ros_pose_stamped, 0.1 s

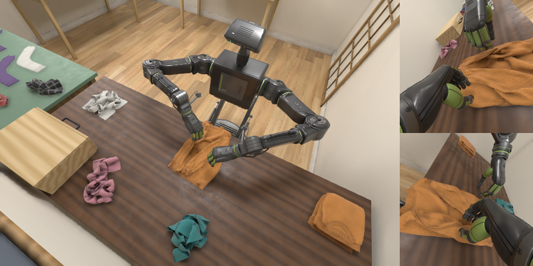R 433 -50 89, 0 0 -100, 33 95 0, 25, tips 15 27 124, 21 67 126, 4 67 125, -13 68 122, -28 70 109. L 512 114 88, 4 -9 -99, -42 90 -10, 24, tips 15 -28 125, 21 -66 126, 4 -66 126, -12 -67 121, -28 -69 109. Base. Camera 910 191 886, -51 -23 -83, -48 88 5
right_pose: {position: {x: 0.4325, y: -0.0498, z: 0.0886}, orientation: {x: 0.165, y: 0.986, z: -0.001, w: 0.001}}
right_gripper: {position: 0.0255}
right_thumb: {thumb_x: 0.0148, thumb_y: 0.0267, thumb_z: 0.1242}
right_index: {index_x: 0.0210, index_y: 0.0670, index_z: 0.1256}
right_middle: {middle_x: 0.0041, middle_y: 0.0675, middle_z: 0.1253}
right_ring: {ring_x: -0.0127, ring_y: 0.0679, ring_z: 0.1215}
right_little: {little_x: -0.0277, little_y: 0.0699, little_z: 0.1094}
left_pose: {position: {x: 0.5115, y: 0.1142, z: 0.0881}, orientation: {x: -0.218, y: 0.975, z: -0.049, w: 0.008}}
left_gripper: {position: 0.0239}
left_thumb: {thumb_x: 0.0147, thumb_y: -0.0275, thumb_z: 0.1246}
left_index: {index_x: 0.0209, index_y: -0.0664, index_z: 0.1257}
left_middle: {middle_x: 0.0039, middle_y: -0.0663, middle_z: 0.1255}
left_ring: {ring_x: -0.0123, ring_y: -0.0669, ring_z: 0.1214}
left_little: {little_x: -0.0277, little_y: -0.0690, little_z: 0.1094}
base: {forward: 0.0000, left: 0.0000, turn_left: 0.000}

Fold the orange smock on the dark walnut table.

right_pose: {position: {x: 0.4005, y: -0.0283, z: 0.0869}, orientation: {x: 0.146, y: 0.989, z: -0.005, w: -0.002}}
right_gripper: {position: 0.0253}
right_thumb: {thumb_x: 0.0147, thumb_y: 0.0264, thumb_z: 0.1242}
right_index: {index_x: 0.0210, index_y: 0.0668, index_z: 0.1252}
right_middle: {middle_x: 0.0041, middle_y: 0.0677, middle_z: 0.1254}
right_ring: {ring_x: -0.0127, ring_y: 0.0678, ring_z: 0.1216}
right_little: {little_x: -0.0276, little_y: 0.0695, little_z: 0.1094}
left_pose: {position: {x: 0.5455, y: 0.1140, z: 0.0839}, orientation: {x: -0.233, y: 0.972, z: -0.037, w: 0.010}}
left_thumb: {thumb_x: 0.0147, thumb_y: -0.0275, thumb_z: 0.1247}
left_index: {index_x: 0.0209, index_y: -0.0666, index_z: 0.1257}
left_middle: {middle_x: 0.0039, middle_y: -0.0654, middle_z: 0.1248}
left_ring: {ring_x: -0.0123, ring_y: -0.0668, ring_z: 0.1214}
left_little: {little_x: -0.0277, little_y: -0.0696, little_z: 0.1093}
base: {forward: 0.0001, left: 0.0000, turn_left: 0.000}
